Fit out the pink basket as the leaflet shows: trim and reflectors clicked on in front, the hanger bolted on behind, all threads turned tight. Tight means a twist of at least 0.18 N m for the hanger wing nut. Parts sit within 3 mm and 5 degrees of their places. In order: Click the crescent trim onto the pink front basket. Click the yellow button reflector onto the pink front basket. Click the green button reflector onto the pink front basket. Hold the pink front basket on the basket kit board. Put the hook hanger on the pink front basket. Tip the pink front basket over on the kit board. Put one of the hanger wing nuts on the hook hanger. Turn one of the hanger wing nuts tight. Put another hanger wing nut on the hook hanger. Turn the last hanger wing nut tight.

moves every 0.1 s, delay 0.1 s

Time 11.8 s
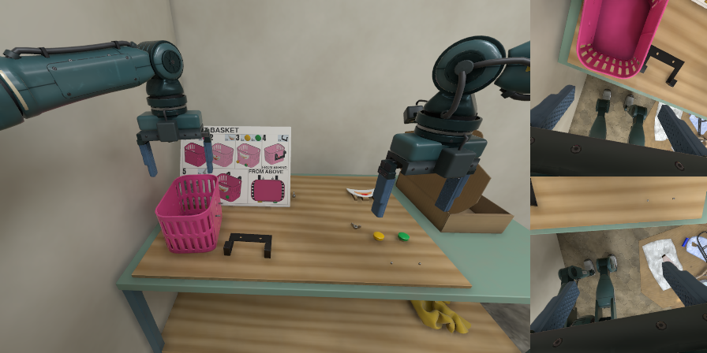C529 R556559324500600501599500513110e607503268 L449559355500600500599500513110e413516290

hold
B501498502
B503494506
B507488513
B510481520
B513476525
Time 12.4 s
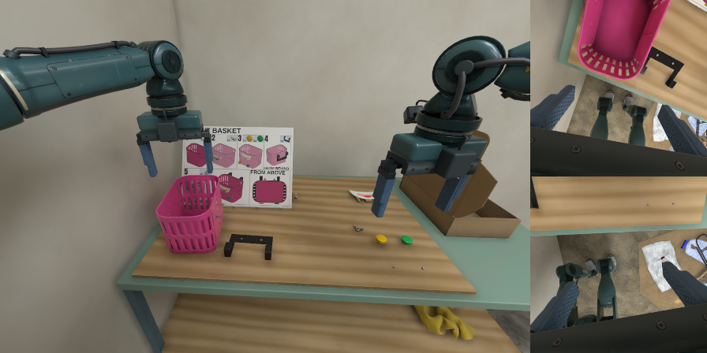C529 R556559324500600501599500513110e607503266 L449559355500600501599500513110e412516290

B516471530
B518468534
B519466536
B520464538
B521464538
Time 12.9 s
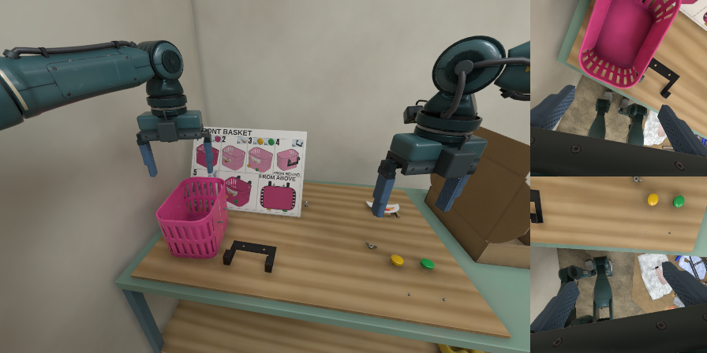C529 R556559324500600501599500513110e607503268 L449559355500600501599500513110e413516290

B520465537
B518468534
B516472530
B514476526
B511481520
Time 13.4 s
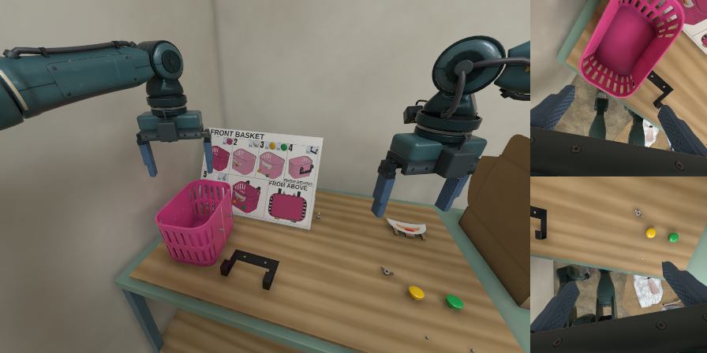C529 R556559324500600501599500513110e606503266 L449559355500600500599500513110e412516290

B507486515
B503493508
hold
hold
hold
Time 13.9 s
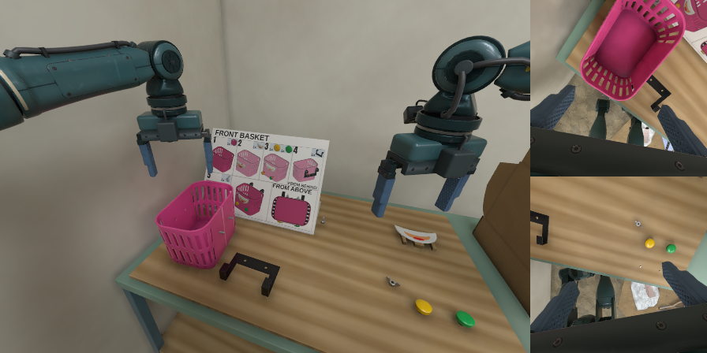C529 R556559324500600501599500513110e607503268 L449559355500600500599500513110e413516290

hold
L506508505500504500460
L512517511500509500460
L519527517500513500460
L523532521500516500460
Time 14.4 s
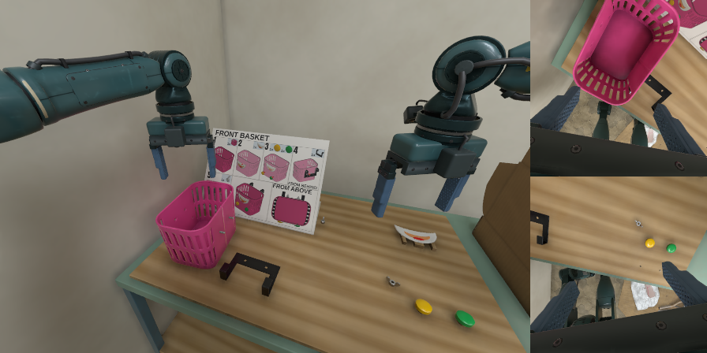C529 R556559324500600501599500513110e607503268 L455567360500600500600500499084e418520294

L524535522500517500460
L523533521500516500464
L519527517500513500500
L514519513500510500500
L508510507
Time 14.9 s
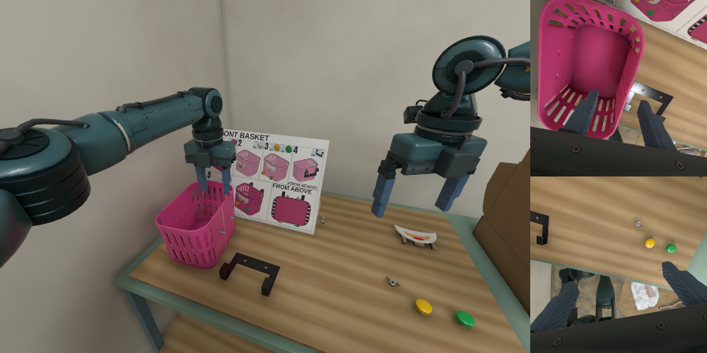C529 R556559324500600501599500513110e607503268 L464581369500600499597499476044e436532300

hold
L500500500501500500500
hold
hold
L505511500500500501500
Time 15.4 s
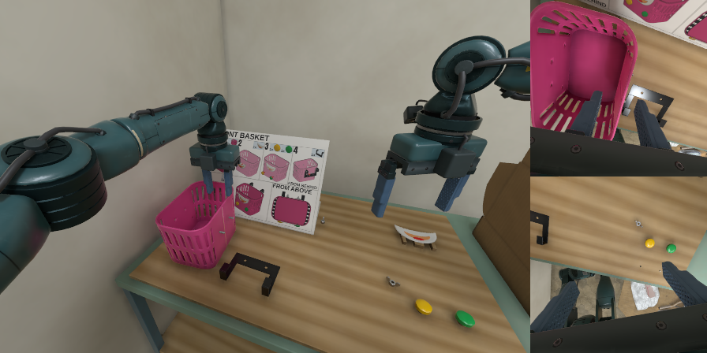C529 R556559324500600501599500513110e607503268 L465582369500600500597500475043e436533300

L508525498
L506537493e487511502
L499540490e477509500
L496536490e479509500
L497527493e487508500
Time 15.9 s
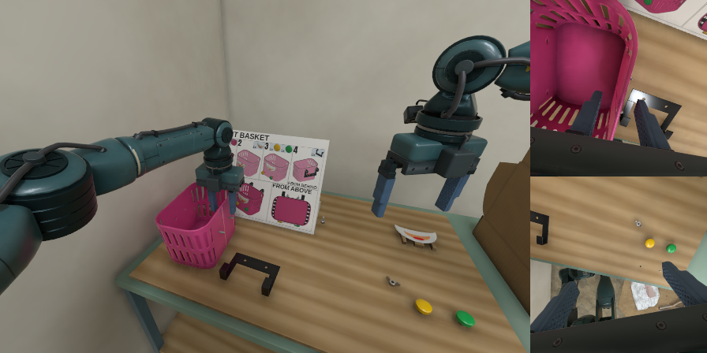C529 R556559324500600501599500513110e607503268 L467600366500600500597500475043e430538301

L499520496
L500515498
L500509499
hold
hold
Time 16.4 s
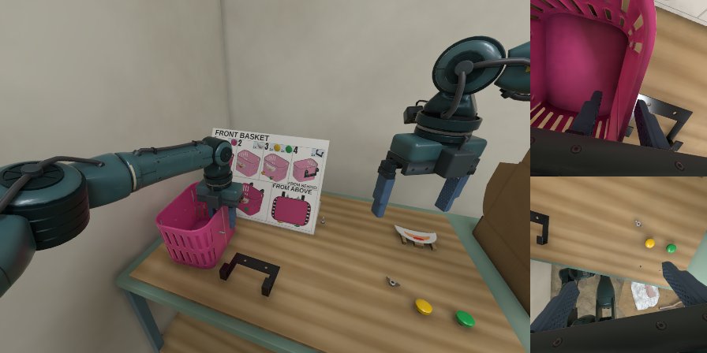C529 R556559324500600501599500513110e607503268 L466605365500600500597500475043e428541301

L500499501500500500460
L500499501500500500460
L501500500500500500462
hold
hold
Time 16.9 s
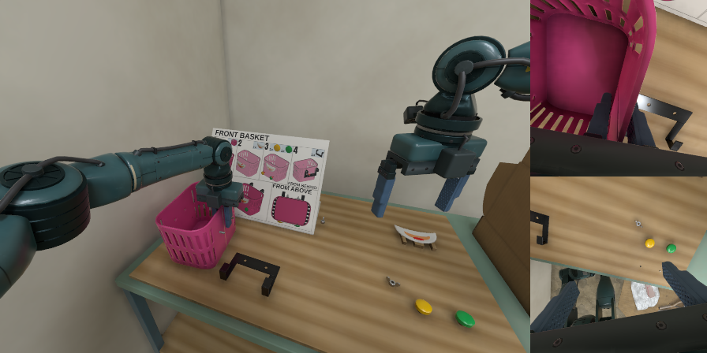C529 R556559324500600501599500513110e607503268 L466605365500600500597500475006e429541301

hold
hold
hold
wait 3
R502500500500501500500
R506499500501504500500
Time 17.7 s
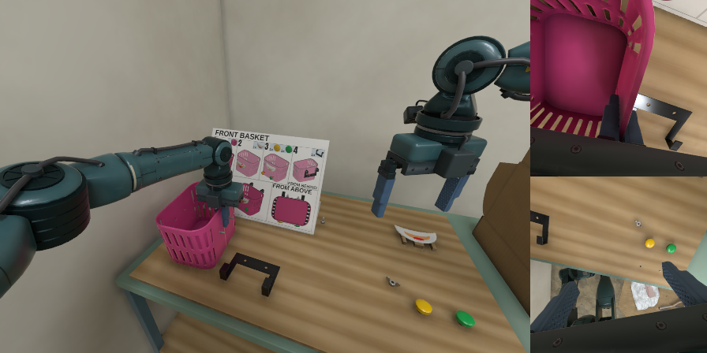C529 R556559324500600501599500512110e607503268 L467605365500600500597500475002e428541301

R510498501501507500500
R514498501501509500500e504501491
R517498501502511500500e506501488
R521497500502514500500e508503486
R524498499502516500500e510505485
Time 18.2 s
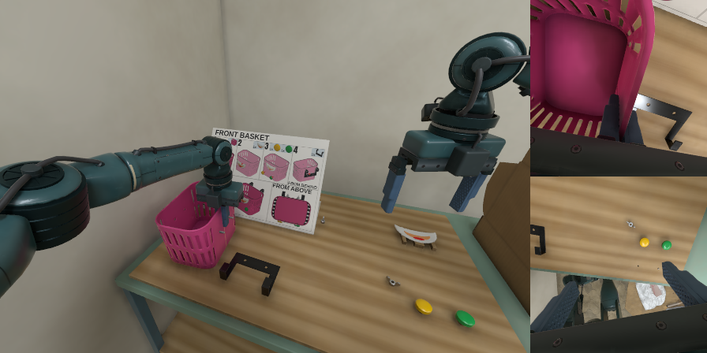C529 R563558324500600504600500497110e611504263 L467605365500600500597500475002e428541301

R526499498502518501500e510506483
R528499497502520502500e511508481
R529500496502521502500e512511481
R530503495501523503500e513514481
R530506494501524503500e513516481
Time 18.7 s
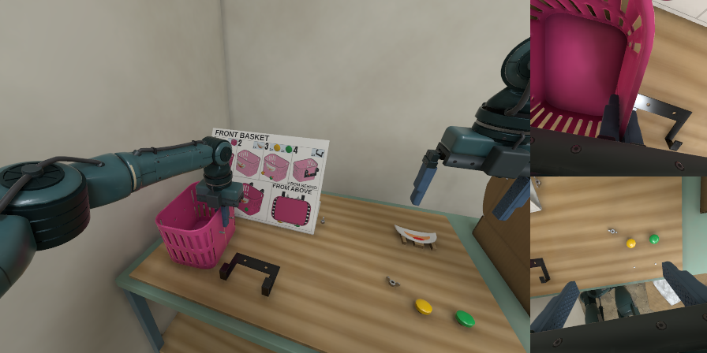C529 R579558322498600507591505459110e617510253 L466605365500600500597500475002e428541301

R529508493500525504500e512517481
R526510493500524505500
R523513494499524506500
R520516494498524506500e511525489
R516518495497524506500e510526492
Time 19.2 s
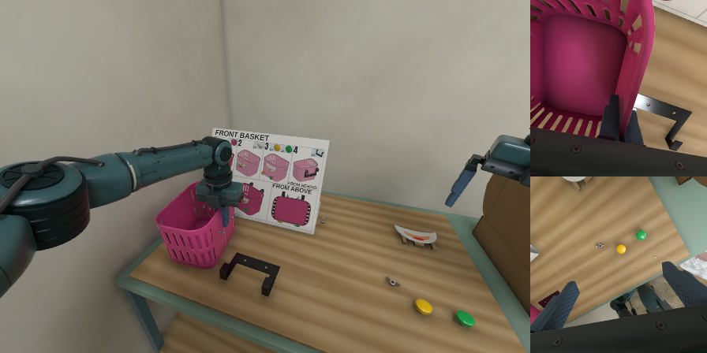C529 R592564319491599508563512423110e623521244 L466605365500600500597500475002e428541301

R511520496497523506500e509528495
R507521498496521506500e508529498
R502522500495520506500e506527503
R498522502495519505500e504525507
R494521504495518504500e504526508
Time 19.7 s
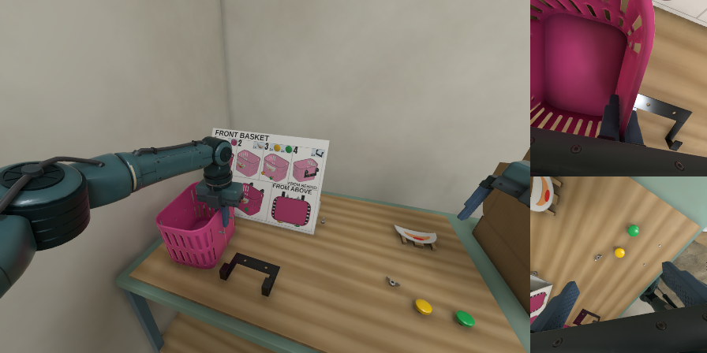C529 R596574318483598506531511406110e627535244 L466605365500600500597500475002e428541301

R491518506495516503500e502524513
R489517507494514502500e501520516
R487516508494514501500e500517518
R486512509495513500500
R485510509496511499500
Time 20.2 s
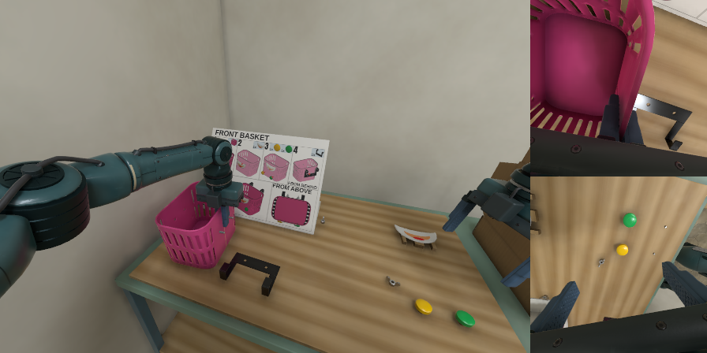C529 R590583322480598502503503400110e627546253 L466605365500600500597500475002e428540301

R486508510497510497500e497510520
R487506510497510496500
R488503509497509496500e495499518 Le502499500
R489502509498508496500e495494516 Le501500499
R490499509499509494500e495493517
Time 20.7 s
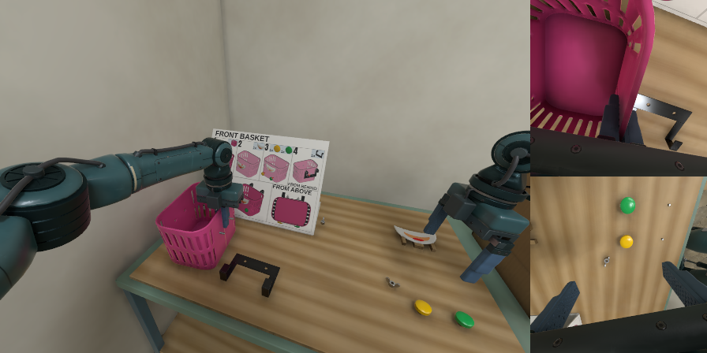C529 R583587327486599499485497401110e625549262 L466606365500600500597500475002e428541301

R490499509499509493500e494493517 Le501500500
R492498507499507494500e494493514
R496498506500506495500e495494510
R497498506500506496500e495493509
R497498505500505496500
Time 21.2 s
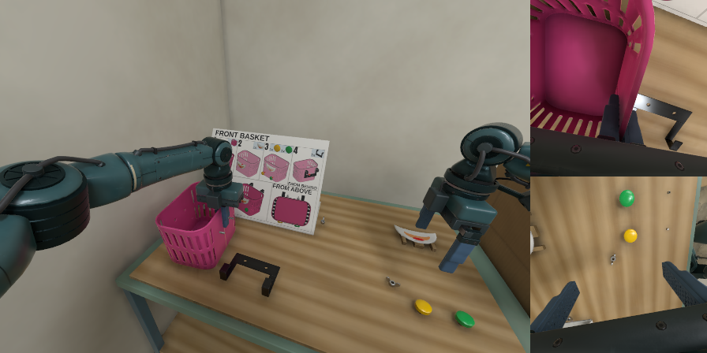C529 R580586330495600499472498404110e622545269 L466605365500600500597500475002e429541301

R498498503501503497500
R499498502501502498500
R499498502501502498500
R499499501500501499500
hold
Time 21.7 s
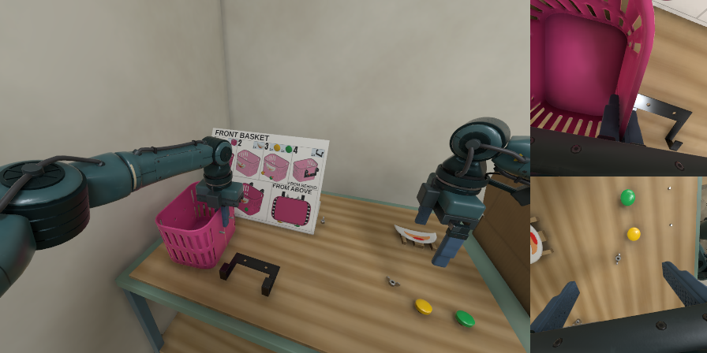C529 R578585332500600500467500406110e621544271 L466605365500600500597500475002e429540301

hold
R505501506500510500460 L500487500
R510501513500522500460 L500473500500502500500
R514500519500533500460e496495507 L503461498500507499500
R517500523500541500466 L507461495500514497500
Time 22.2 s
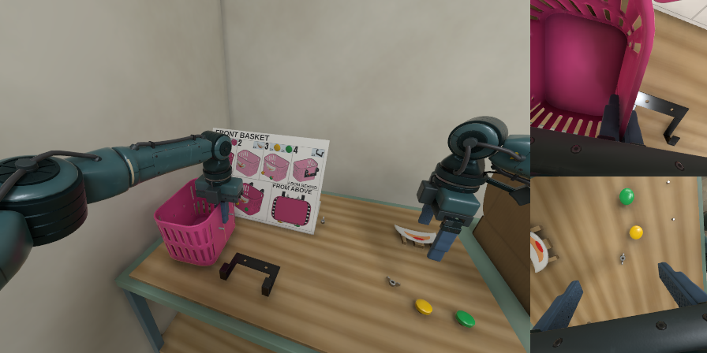C529 R581585335500600500448500414091e620544273 L467598365500600500596500473002e428536300

R520500527500546499500 L512471493500522495500
R521502527500548499500 L515484491499529493500
R520503527501549499500 L517491489499532492500
R519506526501550500500 L517492489501532491500e494498499
R518513523500550500500 L517492489503532491500
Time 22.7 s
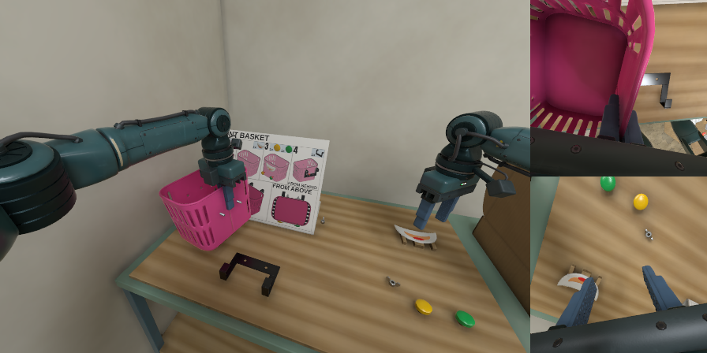C529 R592587350500600500400500491062e617543280 L475587360513599496569488429002e425533299

R516519521500550499500 L517491490504533491500
R514523519500549499500 L517492490504532491500
R513526518501549499500 L517492489505532490500
R514527518501550499500e492504510 L517493489506531490500
R514527518501550500500 L516495490508531490500
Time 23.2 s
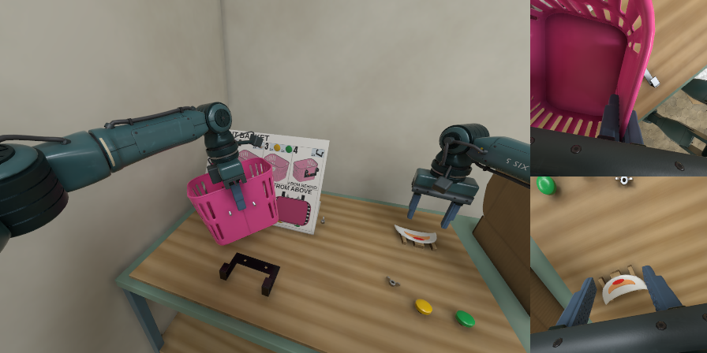C529 R600599360500600500431500573062e612546286 L483582354527596493515488402002e422535299

R513526518500549500500 L516499491508531490500e495506499
R513527517500549500500 L515502491509531489500e494509500
R512525517500547499500 L515506491509530489500e493512499
R512523515501543499500 L514509491510530489500
R509518512501534499500 L514511491511529489500
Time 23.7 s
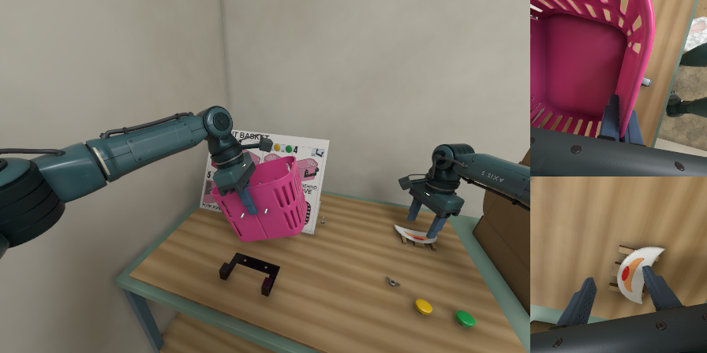C529 R606611368500600499503501600062e605550294 L491584350539591489465504406002e419541299

R507513509500525500500 L514512492513529488500
R503506505500514500500 L514512491514529487500
R501502502 L513512492514528487500e495518499
L513512492514527488500e496517498
L514512491515527488500e497517498
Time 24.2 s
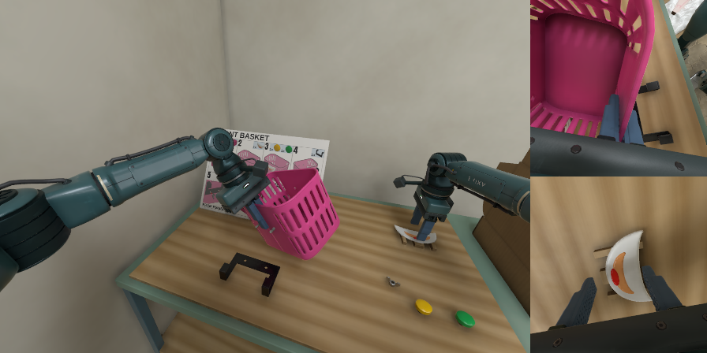C529 R608616371500600500533500594062e602552297 L498590345552584486427535441002e417551299

L514512491516526487500
L513511491517526486500
L513512492518525486500
L513512492518524486500
L512510493516521488500
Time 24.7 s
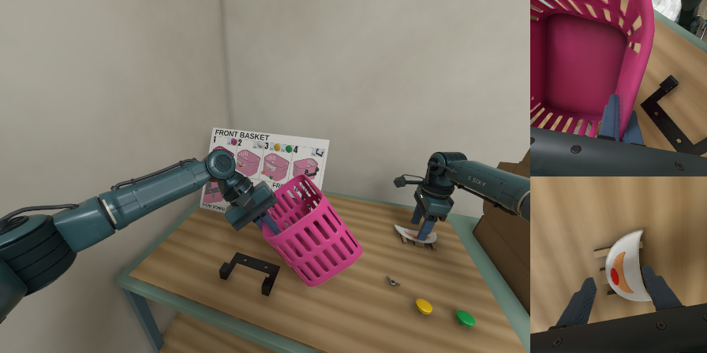C529 R608616371500600500533500594062e602552297 L506597340565574483424565498002e416562297

L509507494513516490500
L505504496508509494500
hold
L500499500500501499500
hold
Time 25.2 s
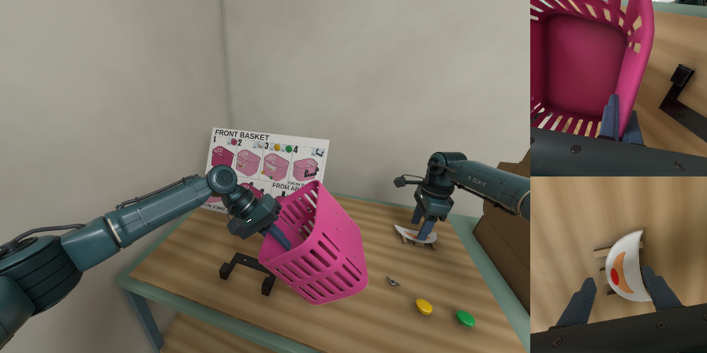C529 R608616371500600500533500594062e602552297 L508599339568571482431570518002e417567296

hold
R504505501
R507509501500501500500
R506511501
R503510501
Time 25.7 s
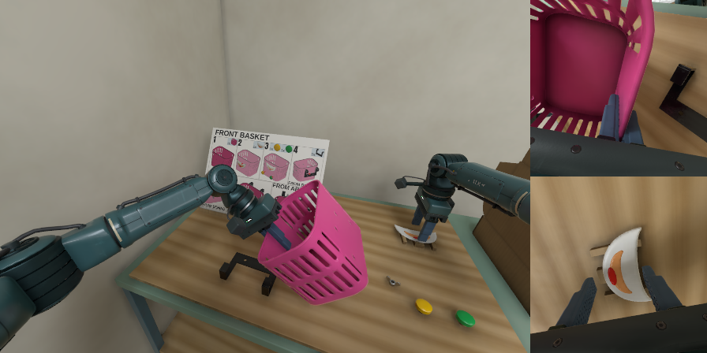C529 R610619372500600500534500594062e601553298 L508599339568571481432571518002e417567296

R501510501501500500500
R501509501
R501506500
hold
hold
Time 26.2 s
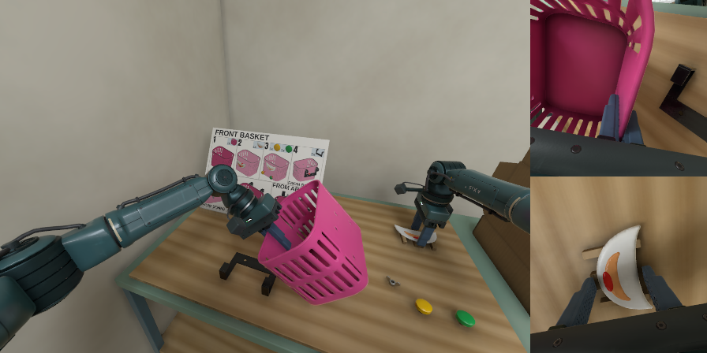C529 R611622372500600500534500594062e600555298 L508599339568571481432571518002e417567296

R500500500500500500460
R500500500500500500460
R500500500500500500460
R500500500500500500490
R500500500500500500490
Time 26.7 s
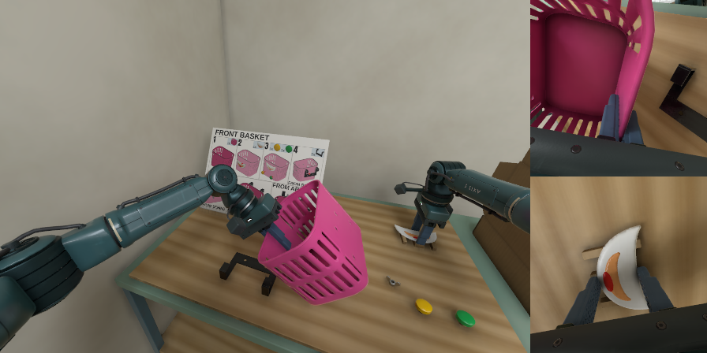C529 R611622372500600500534500594050e600555298 L508599339568571481432571518002e417567296

R500500500500500500490
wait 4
R500487500
R498473499500498501500
R491460497501493503500
R483453496502486506500
R476447495504480509500
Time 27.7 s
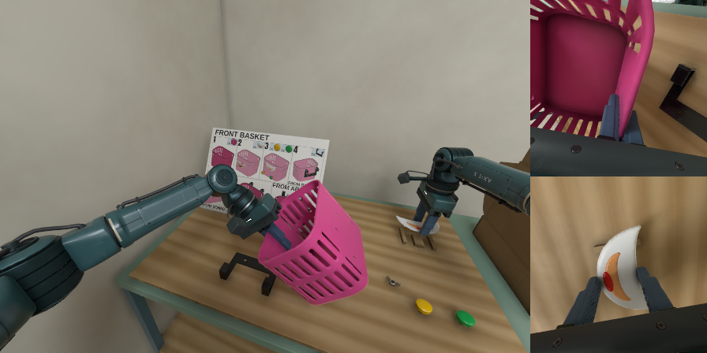C529 R607607371496600502524499597050e604549295 L508599339568571481432571518002e417567296

R472445493505477510500
R470443493506476511500
R470444493506476510500e505482492
R470445493507476510500
R468445491509476510500
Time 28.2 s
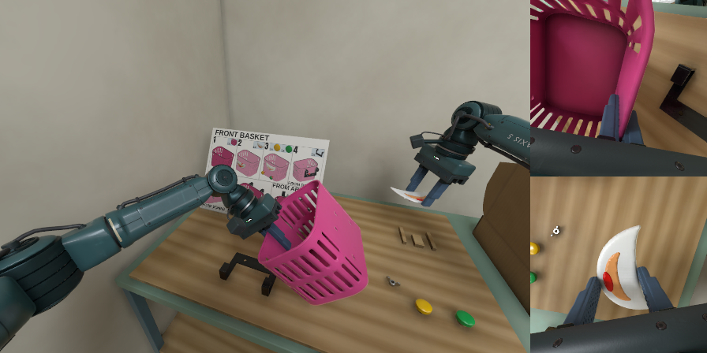C529 R592578368476597507482488598050e609540290 L508599339568571481432571518002e417567296

R463454485511476510500
R456463477512474510500
R452477469513475510500
R450489464513477510500
R449497461513478509500
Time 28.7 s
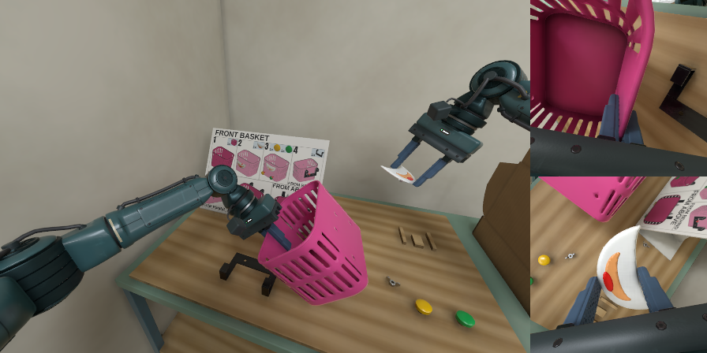C529 R567561353454588513444460573050e615541281 L508600339568571481432571518002e417567296

R448498460514479509500
R448498461515479509500
R449498461515480508500
R451499463515482508500
R455499465515484507500
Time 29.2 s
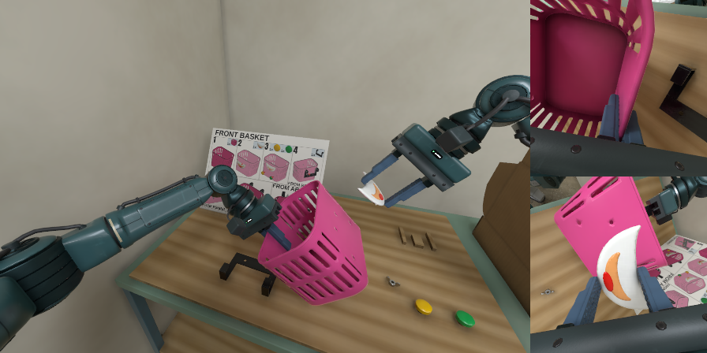C529 R541560333438576517432436535050e621544271 L508600339568571481432571518002e417567296

R464498472513487506500
R473499480510490505500
R485500490505495503500
R495500496
hold
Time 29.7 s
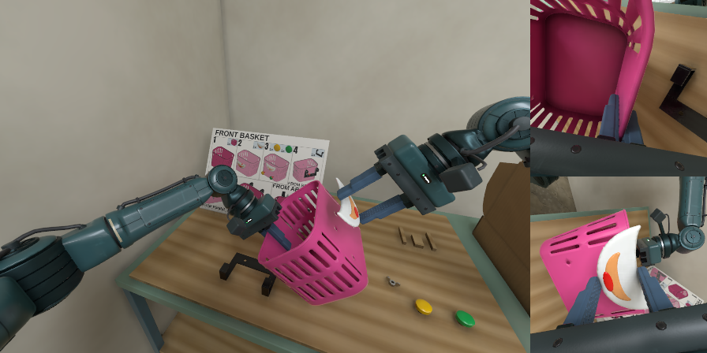C529 R531559326432571519432429519050e622545269 L508600339568571481432571518002e417567296

hold
R501507507e499497500
R502514513e500500502
R502518516e500504503
R502520515500501501500e499505503
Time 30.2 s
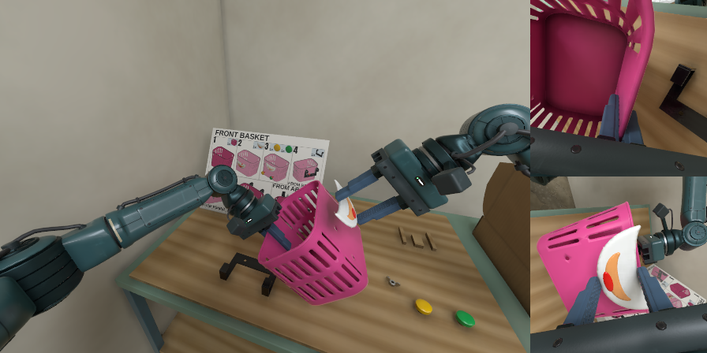C529 R532565331432571518432429519050e622546270 L508600339568571481432571518002e417567296

R499517513e498503504
R496514508
R496507504
hold
hold
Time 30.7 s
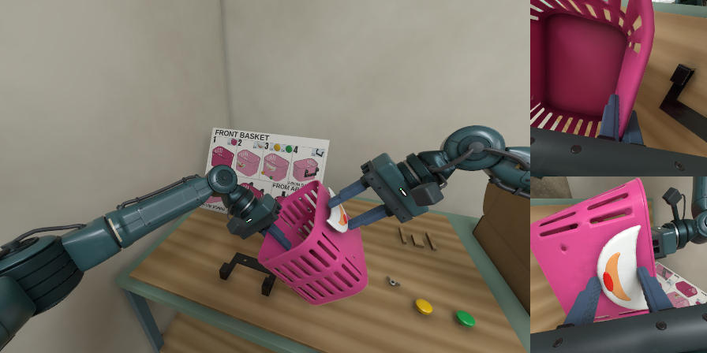C529 R531570334431570519433429519050e621546271 L508599339568571481432571518002e417567296

hold
R499500500501500500500
R497501500
R496502501
R496504501
R497504501
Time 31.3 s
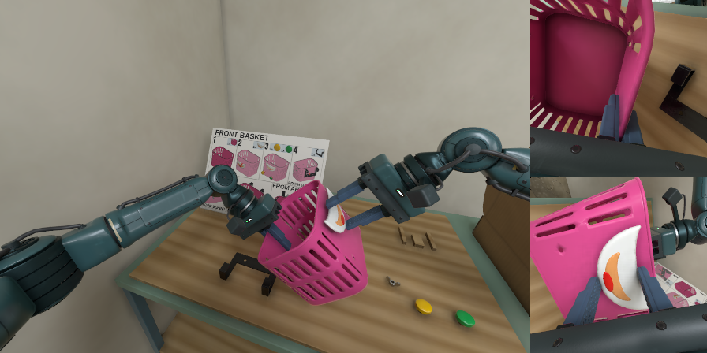C529 R530571334431570520433428519050e621547272 L508599339568571481432571518002e417567296

R497504500
hold
hold
hold
R502498498
R505495498
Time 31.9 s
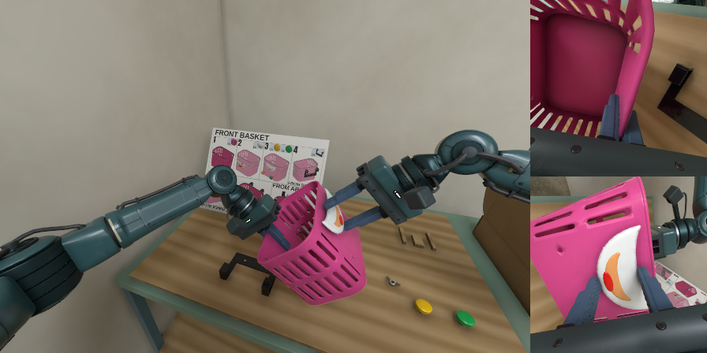C529 R530571334431570520433429519050e621547272 L508599339568571481432571518002e417567296

R505495498
hold
R500499500
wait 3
R499500500
R498501501499500500500
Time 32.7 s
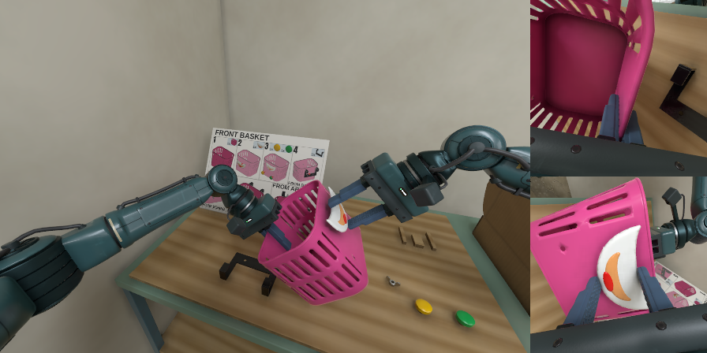C529 R531570334431570520433428519050e621546271 L508599339568571481432571518002e417567296

R497503501
R497504501
R497504501
R497503501
R498502500
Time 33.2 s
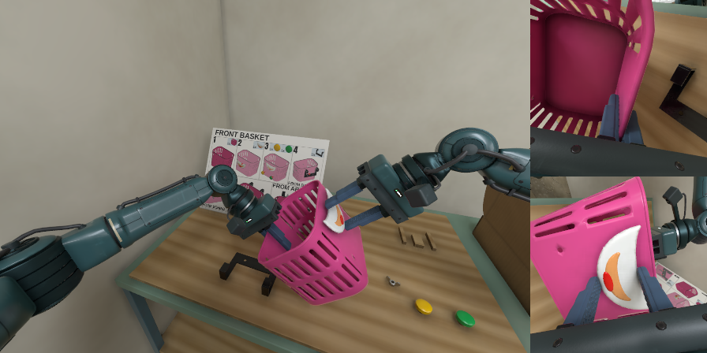C529 R529571335431570519433429519050e620547273 L508599339568571481432571518002e417567296

hold
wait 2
R497502501 L504496499500500499500
R495504501 L507492498
R493506501 L511489497500501498500
R491509501 L514486495500501497500
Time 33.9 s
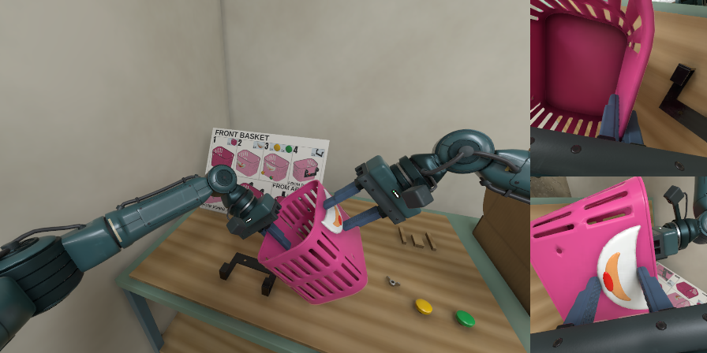C529 R529571335431570519433429519050e620547273 L508599339568571482431571518002e417567296

R490511501 L517484494e506493503
R489511501 L517483494501502496500
R488512500
R488512499
R491510498 L512489494501502497500
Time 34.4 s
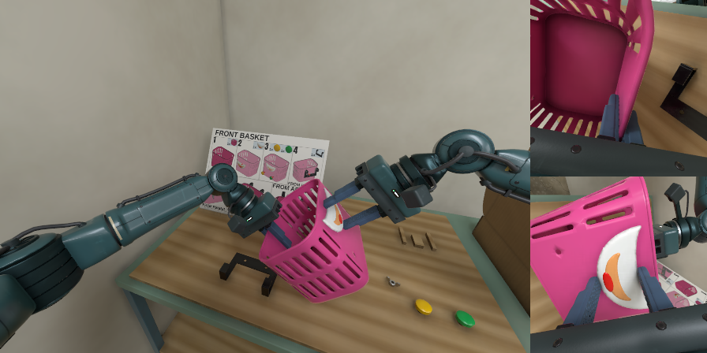C529 R529571335432570520433429519050e620547273 L508599339568571482431571517002e417566297

R494507497 L508494496501502498500
R496504498 L502499498
R499501498 L498503500500501499500
L497503500
R500499499
